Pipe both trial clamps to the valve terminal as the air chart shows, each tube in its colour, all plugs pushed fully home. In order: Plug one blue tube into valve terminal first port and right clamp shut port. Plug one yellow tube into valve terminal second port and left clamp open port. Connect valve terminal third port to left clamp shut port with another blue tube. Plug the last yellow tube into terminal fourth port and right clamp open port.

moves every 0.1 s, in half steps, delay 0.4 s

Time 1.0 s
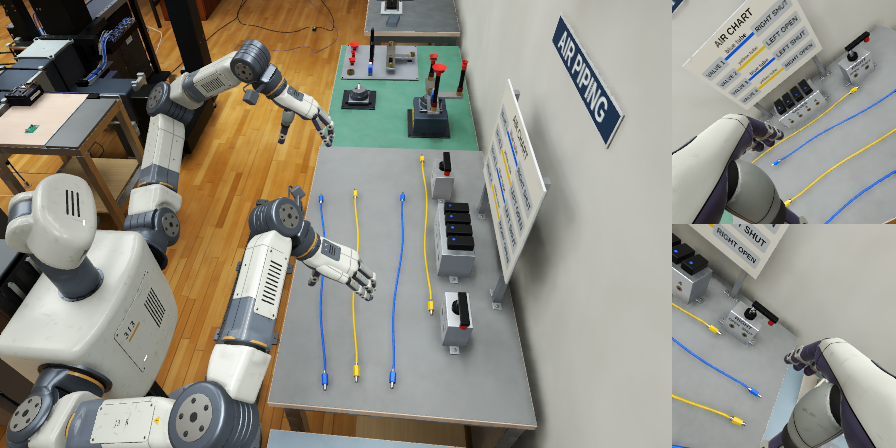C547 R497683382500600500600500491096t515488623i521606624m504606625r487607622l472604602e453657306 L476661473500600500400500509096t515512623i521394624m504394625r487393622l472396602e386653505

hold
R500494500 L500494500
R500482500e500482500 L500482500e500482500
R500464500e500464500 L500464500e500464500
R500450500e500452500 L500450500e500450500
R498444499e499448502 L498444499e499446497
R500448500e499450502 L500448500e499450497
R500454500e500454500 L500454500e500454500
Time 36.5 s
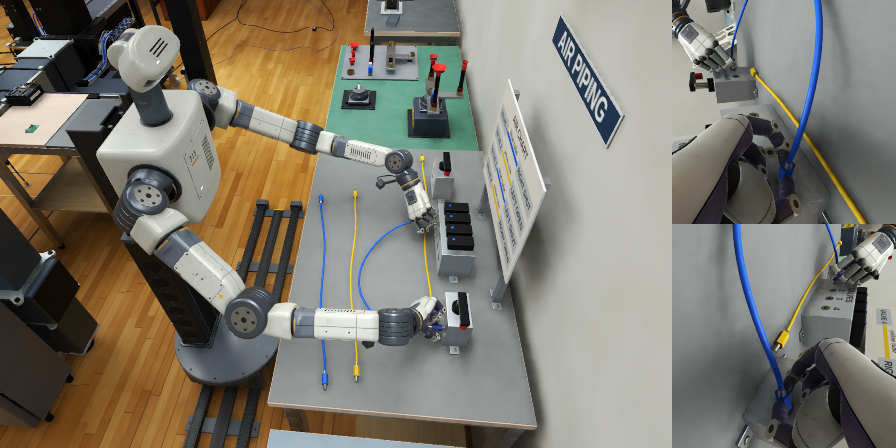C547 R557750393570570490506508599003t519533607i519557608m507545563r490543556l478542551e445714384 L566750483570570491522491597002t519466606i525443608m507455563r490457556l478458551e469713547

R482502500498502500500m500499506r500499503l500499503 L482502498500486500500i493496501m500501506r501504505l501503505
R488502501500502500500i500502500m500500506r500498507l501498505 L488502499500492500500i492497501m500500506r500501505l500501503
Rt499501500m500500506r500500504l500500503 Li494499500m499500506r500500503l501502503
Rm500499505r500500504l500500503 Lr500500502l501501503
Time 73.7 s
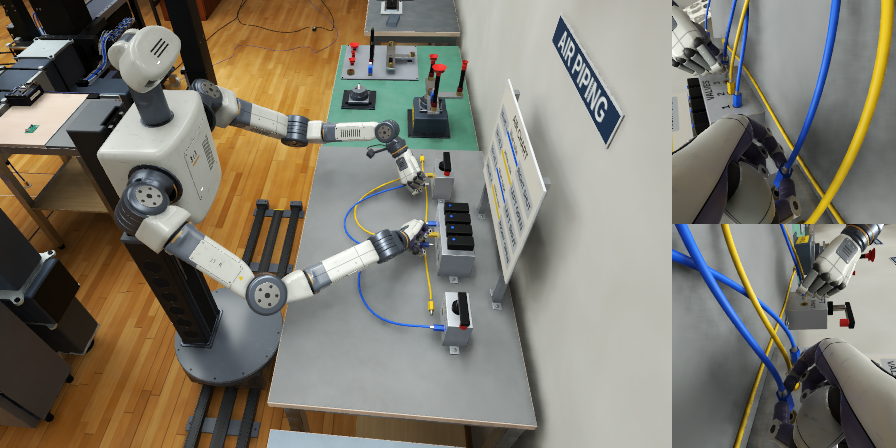C547 R558750462572570503510486599003t518533606i518559608m506545563r490543556l478542551e451718400 L564751527572569506509483598003t518467607i520443608m507455563r490457556l478458551e457721568

R514502499 L512502497
R512502501 L512502495
R510500501 L512500497
R510500501 L510500497
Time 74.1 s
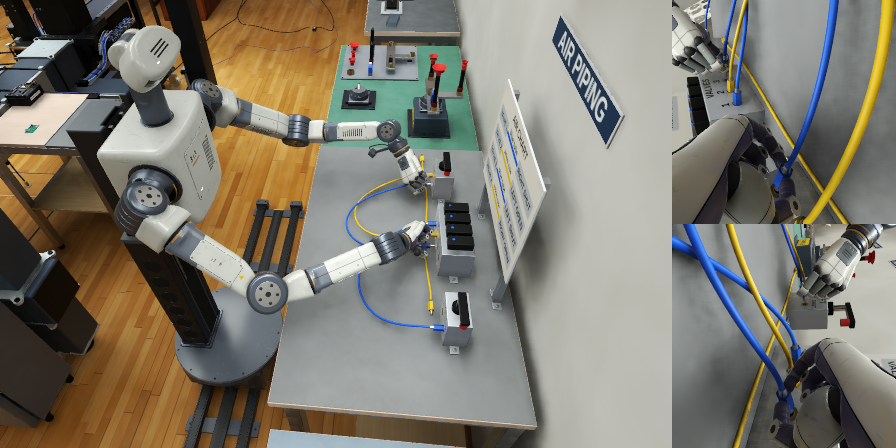C547 R559751461571570505507486599003t518533606i518559608m506545563r490543556l478542551e451718401 L566751528572569505510482598003t518467607i520443608m507455563r490457556l478458551e458720567

R512498499 L512498499
R514498497 L514496501t499495496i501509495
R516498495t500507497i501494497 L516494501t499494496i501510495
R516500495t500508496i502493496 L516496501t499493496i501511494
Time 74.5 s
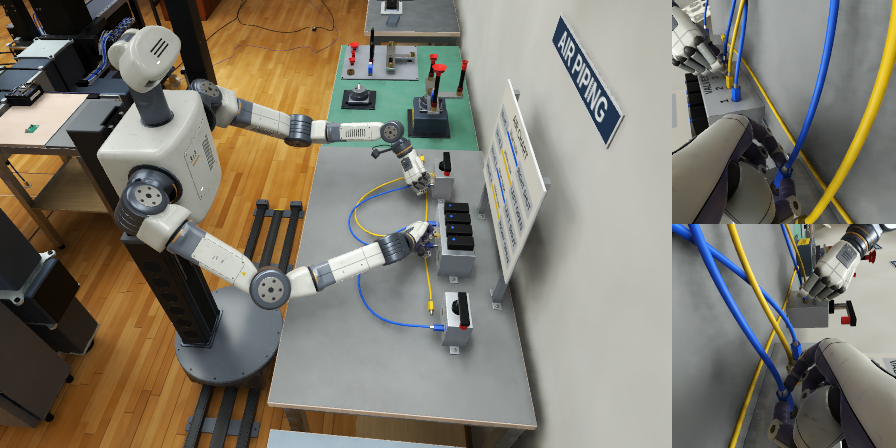C547 R562751461571570505507486599003t518533606i518559608m506545563r490543556l478542551e453717404 L568751527572570505510483598003t518467607i520443608m507455563r490457556l478458551e460718565

Rt500509496i502491496 Lt499492495i501512493
R508502497t500510495i502490495 Lt499491495i501513492
Rt500511495i501489495 Lt499490495i501514492
Rt500512494i501489494 Lt499490494
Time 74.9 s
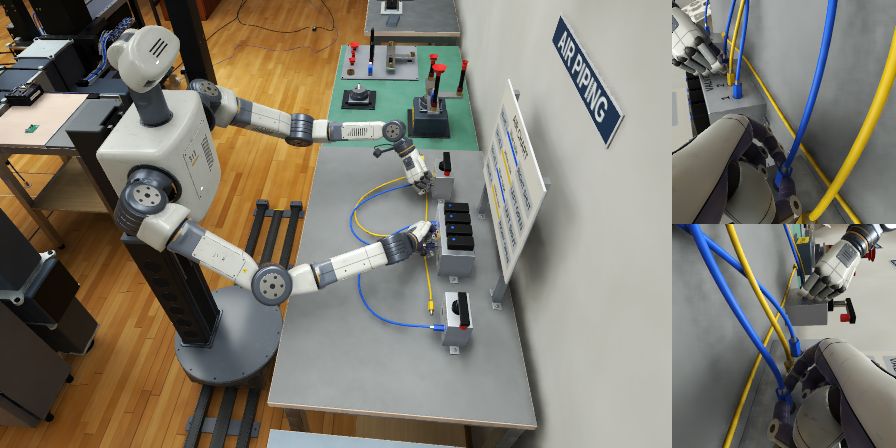C547 R563750461571570505506486599003t518534606i518559607m506545563r490543556l478542551e454716405 L570750527572570505510483598003t519467607i520443608m507455563r490457556l478458551e462717564

R508502497 Li502513492
hold
hold
hold
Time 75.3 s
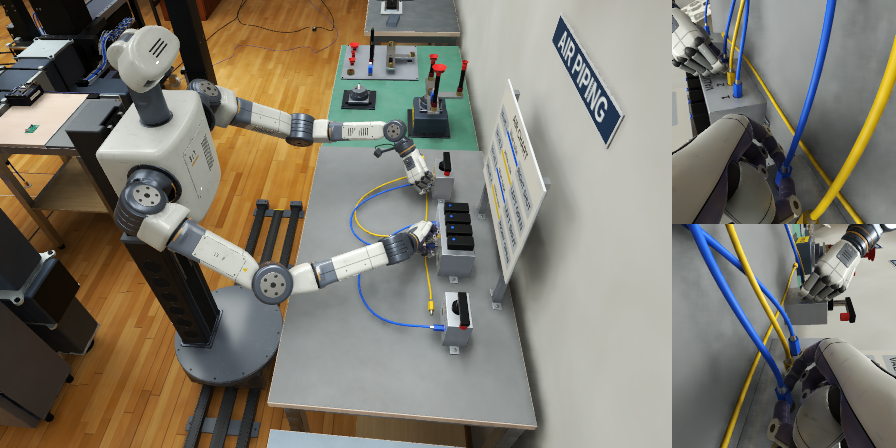C547 R564750461571570505506486599003t518534606i519559607m506545563r490543556l478542551e455715406 L570750527572570505510483598003t519467607i520443608m507455563r490457556l478458551e462716563

R502502498t500507497i501493497 L504500502t500494497i502509496
R498502500t500501500i500499500 L500500500t500499499i500502499
R494502501t500498500i500502500 L496500500t500502500i500498500
R488502503t500496501i499504500 L490502501t500504501i499496500
R482502504500502500500t500496501 L482502502t500505501i500495500
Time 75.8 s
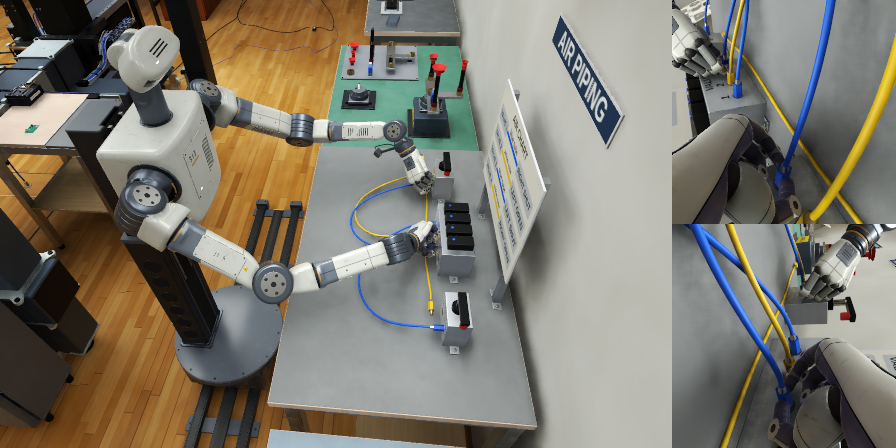C547 R564750461571570505506486599003t518534606i518559608m506545563r490543556l478542551e455715406 L570750527572570505510483598003t518467607i518443608m507455563r490457556l478458551e462717563

R476502504500504500500t500497500 L478502502t500504500i500496500
R478502504500504502500t500499499i500502500m500500502r500499501l500499501 L482502502500498502500t500500499i500496499m500501505r500501502l500501501
R484502503m500499506r500499502 L486504501t499498499i499498499m500502507r500502506l501502505
R494500503500502500500m500498507r500498506l501498505 Lm500501508r500501504l500502504
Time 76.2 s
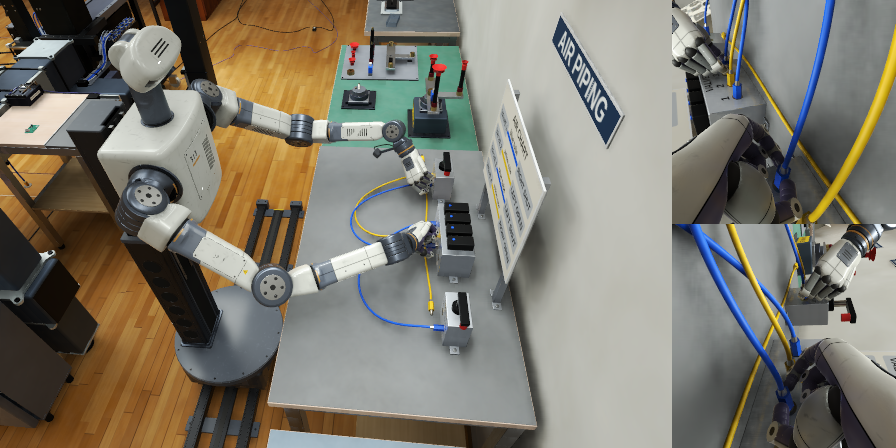C547 R563751461571570505507486599007t518531607i518562608m506545563r490543556l478542551e454716405 L569751527572569505510482598008t518470607i518440608m507455563r490457556l478458551e461717564

Rm500499507r500499504l501499503 Lm499500506r501503504l501501506
Rm500500505r500499507l501499506 Lm499500504r501502504
Rm500501504r500499505 Lm500500503l501500504
Rm500500502r500499503l500499504 Lr500500502
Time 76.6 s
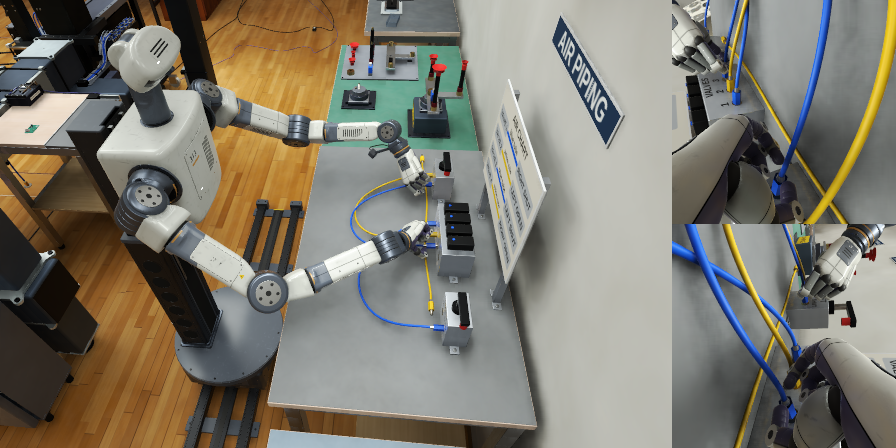C547 R559751462571570503509486599009t518529606i518564608m506544567r490542557l478541552e451718402 L565751527571570506509482598010t518471606i518435608m507457568r490459560l478460554e459720567

Rt500505501i501495500m500500502r500500502l500500502 Lt500495500i501505500r499499502
Rm500500501
Rt500504500i500495500 Li501505500
Rt500502500i500495500 Li500505500
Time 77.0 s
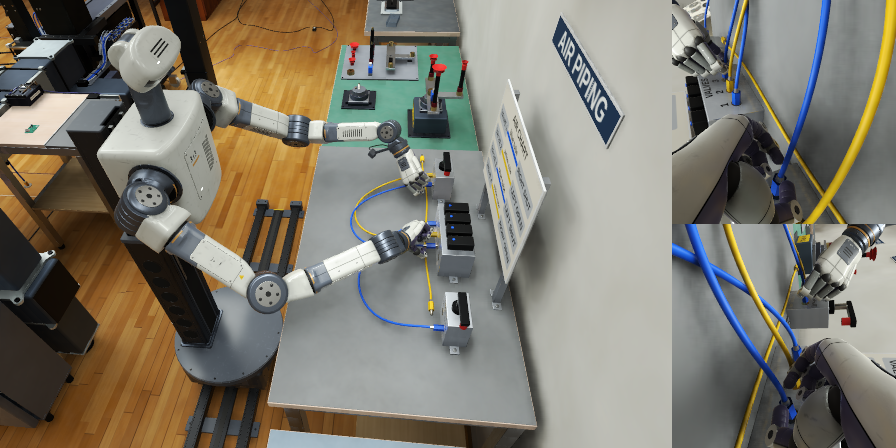C547 R559751462571570503510486599009t518529606i518564608m506543573r490541564l479539558e451718401 L565751527571570506509483598009t517470606i517435608m506457573r491461564l479461558e458720567

Ri500495500 Lt500499500i500505500
Rt500502500i501495500 Lt500499500i500505500
Rt500503500i501495500 Lt500497500i501505500
Rt500500499i500498499 Lt500499500i501505500
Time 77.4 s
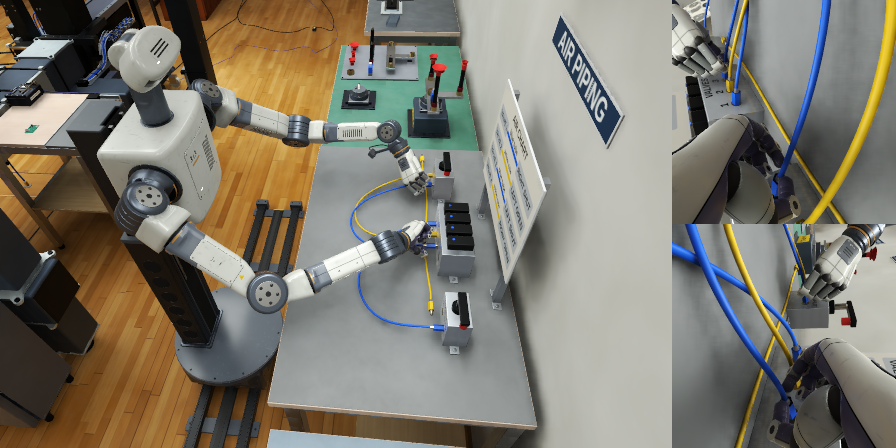C547 R559751462571570503510486599002t518534607i518559608m506543574r490541566l479539560e451718401 L565751527571570506509483598002t518466606i519440608m507457574r490460566l479460560e458720567

Rt500503497i500495497m500500499r500500499l500500499 Lt500500499i500502499
Rt500507496i501493496m500500497r500500497l501500497 Lt500496497i500504497m500500498r500500499l500500499
Ri502492496 Lt500493496i501506496m500500497r500500497l500500497
Rt501508497m500500497r500500497l501500497 Lm500500497l501500497
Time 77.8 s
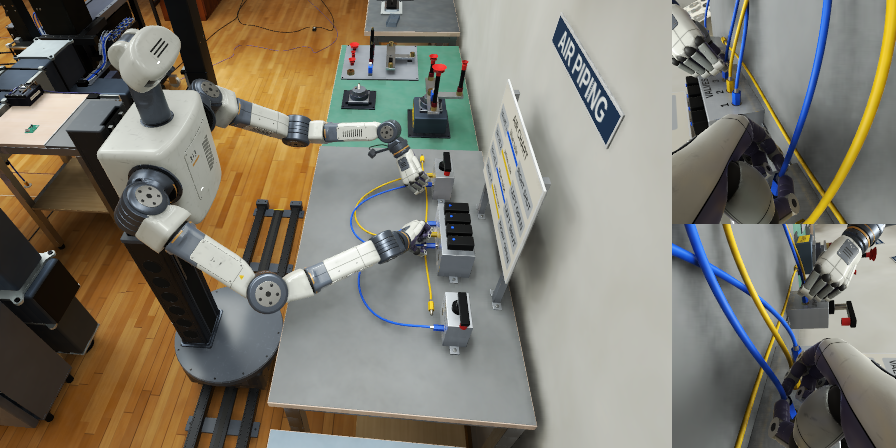C547 R559751462571570503510486599000t518535607i519554609m506543574r490541566l479539560e451718401 L565751527571570506509483598000t518465607i519446608m507457574r490460566l479460560e458720567

R502500500m500500497r500500497l500500497 Lm500500497r500500497
R504500500500498500500t500508496m500500497 L504500500500502500500m500500497r500500497l501499498
R508500499t500508496i500492495m500500497r500500497l500500498 L508500499m500500497l500500498
R514500497500498500500t500509496m500500497r500500497l500501498 L514500499500502500500m500500497r500500497l500500498
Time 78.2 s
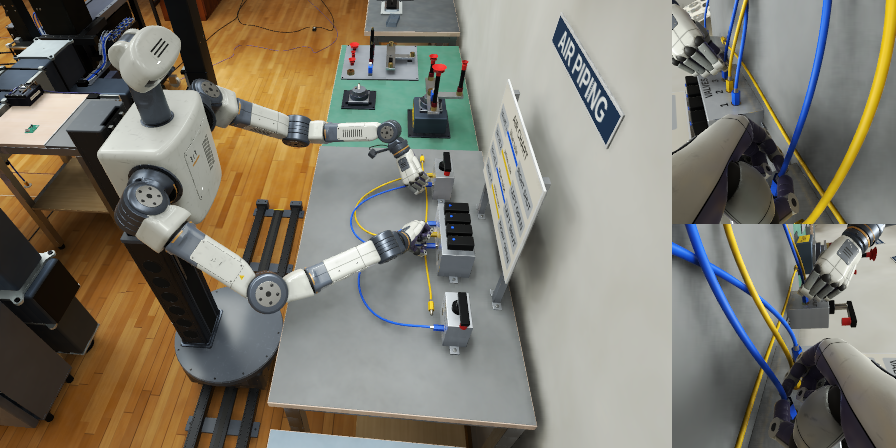C547 R559751462571570503510486599000t518535606i519554608m506543572r490541564l479539557e451718401 L565751527571570506509483598000t518465606i519447608m507457572r490460564l479460558e458720567

R520500496500496498500t501510495i501491494m500500497l500501498 L520500498500502500500t500493497i501506497m500500497r500499497l500500498
R526498496t501510495m500500497r500501498l500501498 L524500500500504500500t500492497i501507496m500500497l500499498
R528500495500498498500m500500497r499501498 L526500500t500491497i501508496m500500497r500499498l500499498
R528500493m500501498l500501499 L528500499r500499498l500499498
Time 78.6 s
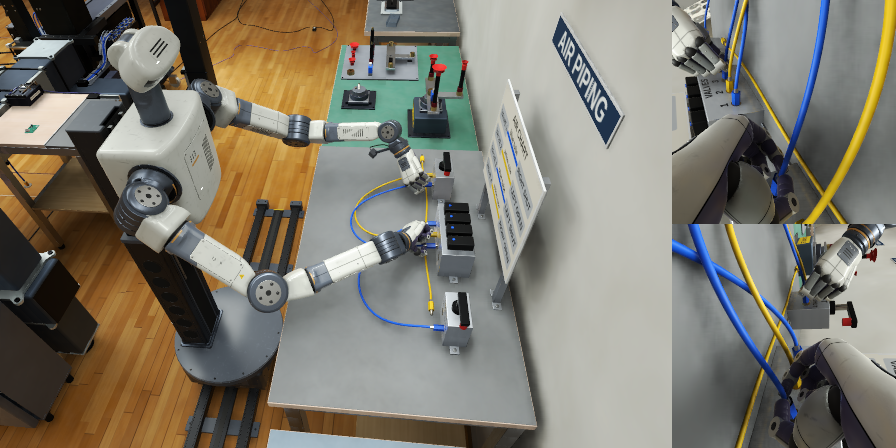C547 R559751462571570504509486599000t518536606i519553608m506543568r490540560l479539554e451718402 L566751527571570505510482598000t518464605i519447607m507457568r490460560l479460555e459719567

R524502494 Lm500499498
R520500494500500500500i502491496m500501499r500501499l500501499 L522498498500500498500r500499499
hold
hold
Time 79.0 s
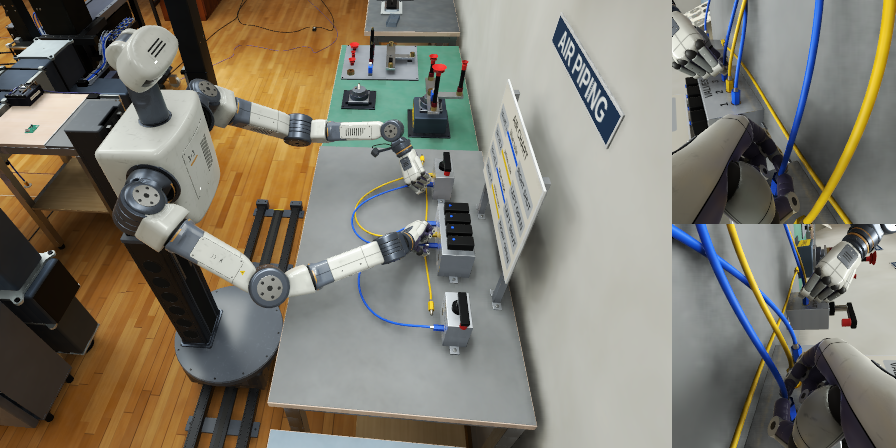C547 R561751462571570505506486599000t519536605i519553607m506544564r490541557l478541552e453717405 L567751527571571504513482598000t519464605i519447606m507456564r490459557l478459552e461718565

R514502497 L514498501r499498499
R506502497 L506498499
R498500500 L500498500500500500500
R494500501 L496498500
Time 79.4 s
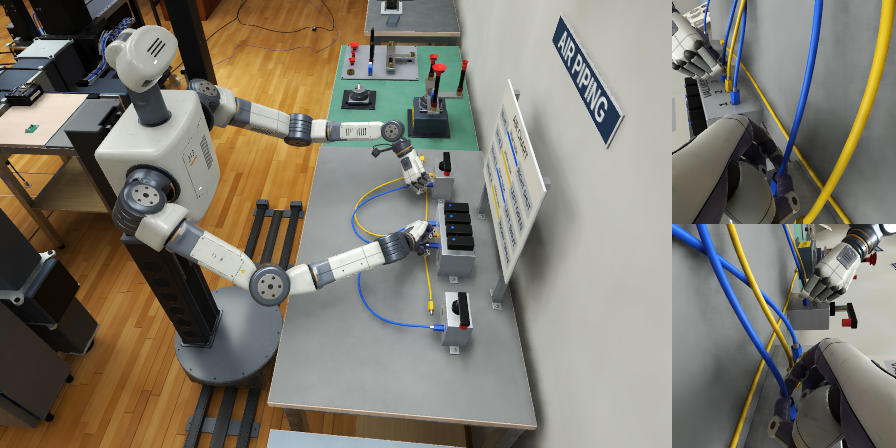C547 R561751462571570506506486599000t519536605i519553607m506545563r490542556l478542551e454716405 L568751527571570503513482598000t519464604i519447606m507455563r490458556l478459551e461717564

R492500501 L496500500
Rt500507497i501493496r500501499 L496500500i502509496
Rt501508496i502492495
Rt501509496i502491495 Li502509495
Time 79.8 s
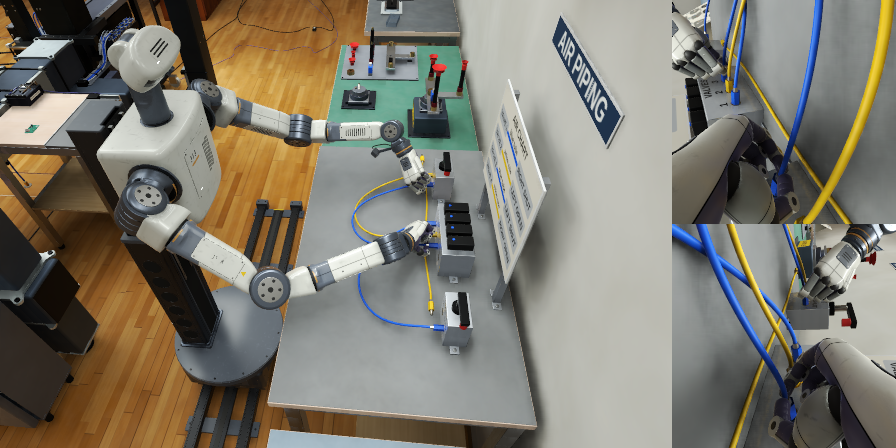C547 R561751462571570505506486599000t518536606i519553608m506545563r490542556l478542551e453717404 L567751527571570503513482598000t518464605i519447607m507455563r490457556l478459551e460718565

Rt501510495i502490494 Li502508495
Lt500494498i501505498
Lt500496498i500504498
R498500502 L498500502r500500501
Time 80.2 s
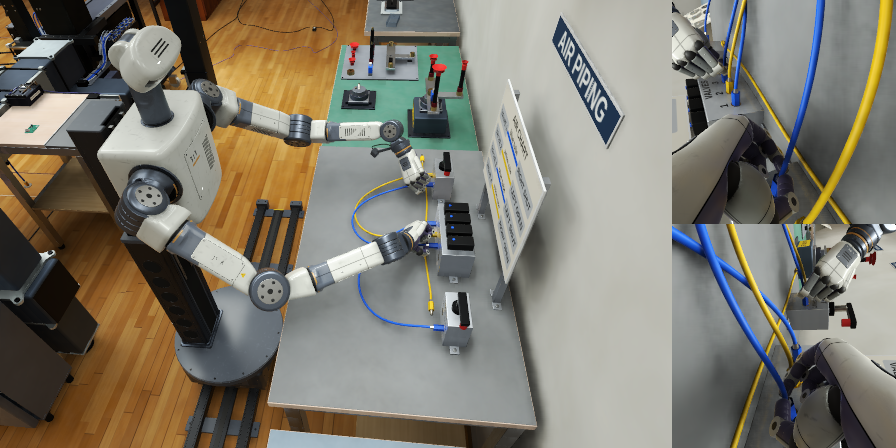C547 R560751462571570505506486599000t518536606i521553608m506545563r490543556l478542551e452717403 L567751527571570503513482598000t518464606i519447608m507455563r489457556l478459551e460719566

L498500502t500495498
hold
Lm500500501
hold
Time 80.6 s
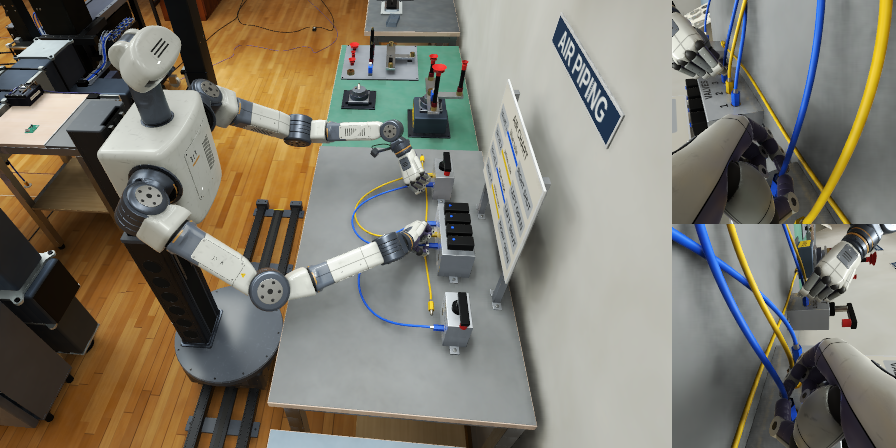C547 R560751462571570505506486599000t517536606i519553608m506545563r490543556l478542551e452717403 L567751527571570503513482598000t518464606i520447608m507455563r489457556l478459551e460719566

hold
R500500502t501508496i502492495m500500501r500500501l500500501 L500500500t501497498i501503498m500500501r500501501l500500501
R502500502t500501499i500501498m500499505r500498503l500500503 L502500500t500502499i499496499m500502503r500502503
R500498502t500493501i499511499m500499506r500498506l501498506 L502498500t500508501i498488500m499501509r500502507l501502505
R498496500500502500500t499490501i497515500m500498508r500498508l501498507 L498494500t500509501i498486500m499500509r500501504l501502507
R492486501500506500500t500491500i498513500m500500507l500499503 L492486501500496500500t500508501
R486474499500510500500t500495500i499506500r500500504l500500502 L486476503498490500500t500504500m500500502r500500502
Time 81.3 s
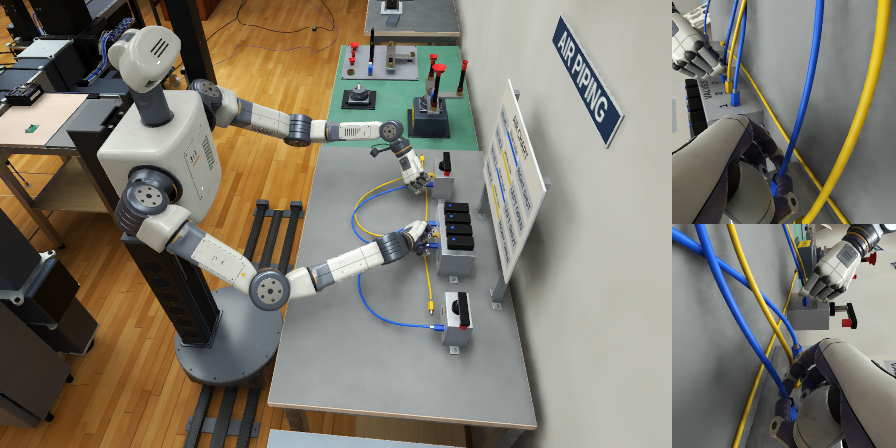C547 R560751462571570505506486599000t518536606i520553608m506545563r490543556l478542551e452717403 L567751528571570503513482598000t517464606i519447608m507456564r490457557l478459552e460719566

R476462502498516500500i499501500l500500501 L478462502498482498500i500499500m500500501
R468456501498524502500m500500501 L468452505498474498500r500500502
R462454499498532502500 L463454509498468498500r500500502
R463460491498536504500l501499501 L465460517496464496500
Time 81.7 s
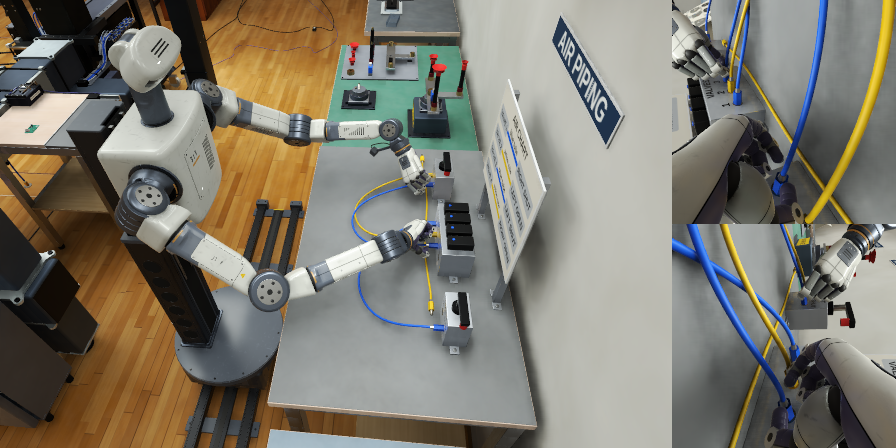C547 R559749462571570504509486599014t517527606i518568608m506543573r490540564l478540558e452717402 L566750528571570505511482598014t517473607i517432608m506456573r490459562l478461559e459719567

R470472479498538504500 L474472528496462496500
R481482466498540502500 L486484539496462496500r500501501
R486494457496540502500 L496494547498462496500
R490498455496540502500 L500498548498462496500
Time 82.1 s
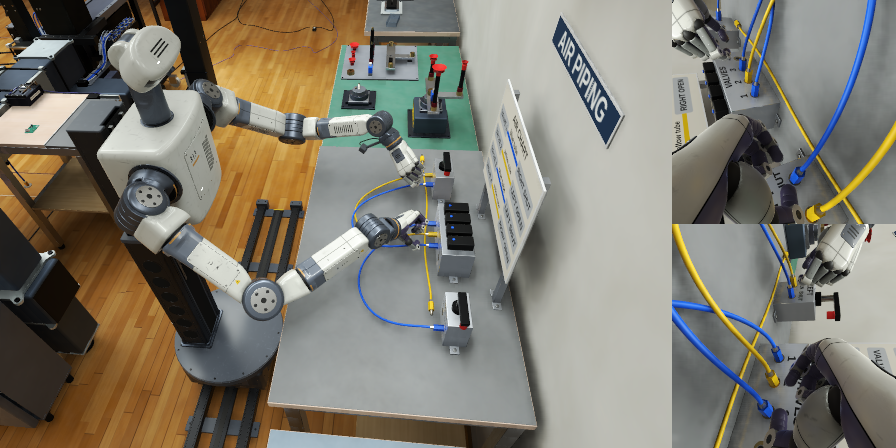C547 R553741461570571490526488596015t518526607i517568608m506543574r490540566l478540559e449718397 L559741530570570517492484598015t517474607i517432608m506456574r490459565l478461559e454721573

R494500452496540502500 L503500552496460498500
R493500450496540504500 L503498552496460498500
R493498450498540504500 L503500552498460496500
R492500453498540502500 L503500552498462496500
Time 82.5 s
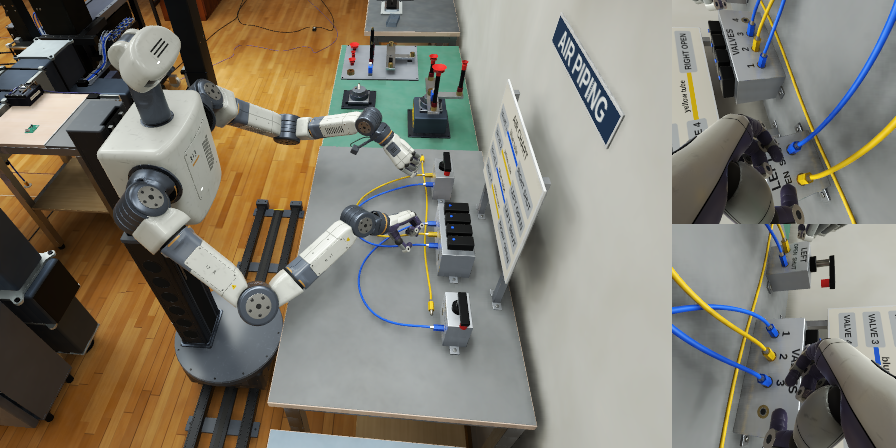C547 R548738454563572471551490585015t518526607i517568608m506543574r490540566l479539559e445723397 L557738538565568533466487593015t517474607i517432608m506456574r490460566l478461559e449724576

R492500453496540502500e503502508 L501500552498462496500
R494500452496538504500e507498509 L503498552498460496500
R495498450496538504500 L503500552498460496500
R493502450496538502500 L503500552498462498500
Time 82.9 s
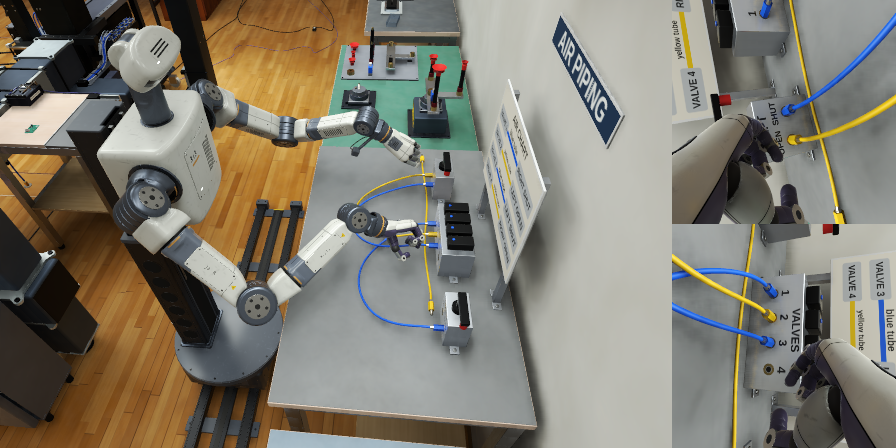C547 R546737443551573454573492568015t518526607i517568608m506543574r490540566l479539559e444726399 L557737550555568548441491580015t517474607i517432608m506456574r490460566l478461559e447727576

R493500450496540502500 L503500552498462498500
R493502450496540504500 L505498552498460496500
R502506456496538504500 L510504547498462496500
R510516461496536502500 L520514540498464496500
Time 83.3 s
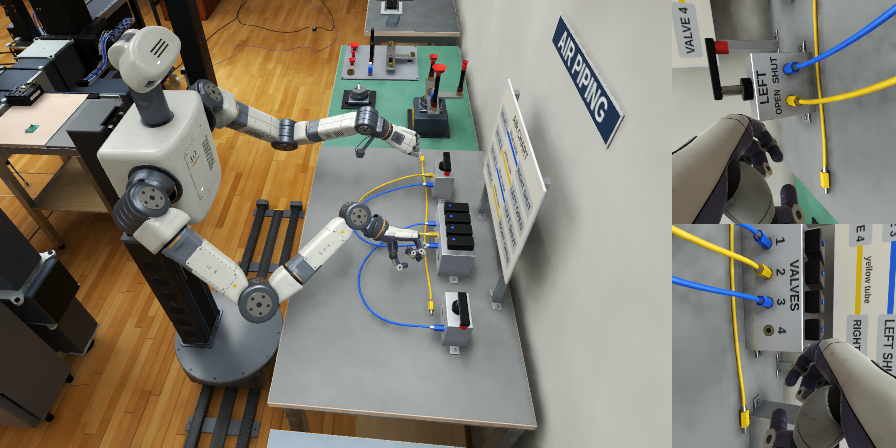C547 R545737433537573442587495549015t518526607i517568608m506543574r490540566l479539559e444726401 L557737560543568559423494564015t517474607i517432608m506456574r490460566l478461559e446728574

R525528470496534502500 L534530525498466498500
R536542481498532502500 L547542514498468498500
R547550488498530502500 L554550501498472498500
R548552494498524502500 L554550497498474498500
